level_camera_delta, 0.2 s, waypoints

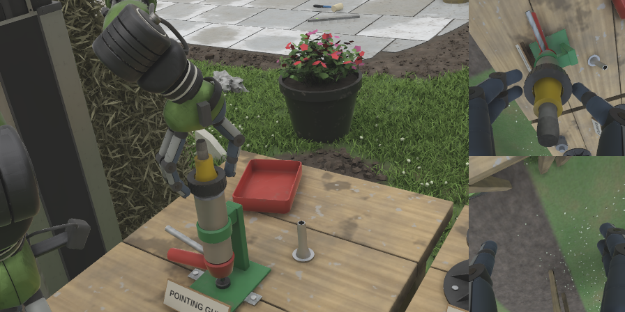R -243 415 373, 5 100 -7, 61 -8 -79, 126, tips 0 -75 146, 12 74 147, -12 74 147. L -90 416 695, -1 100 0, 89 1 45, 62, tips 0 41 145, 12 -39 147, -12 -39 146. Camera 640, -5 48 87, 99 11 0

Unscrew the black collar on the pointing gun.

R500500500500500500500 L501500501500572500501t500500500i500500500m500500500
